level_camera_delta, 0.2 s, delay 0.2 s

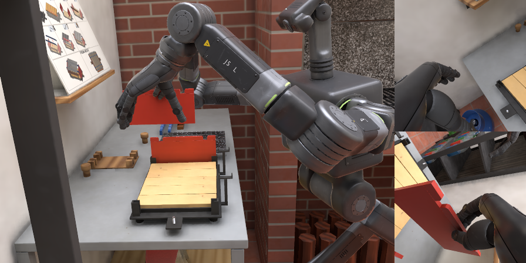R -129 245 1137, -52 86 2, -4 0 -100, 3, tips 16 40 125, 24 58 125, 6 58 125, -10 43 56, -22 42 51. L -101 217 763, 5 98 19, 99 -3 -13, 96, tips 15 12 123, 21 -106 124, 4 -106 125, -13 -107 122, -28 -104 102. Base. Camera 1364, -1 31 95, 100 5 0

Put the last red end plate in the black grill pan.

R588475419500500500497t502519493i498490496m499491496r500500500l500500500 L500500499 B500500500
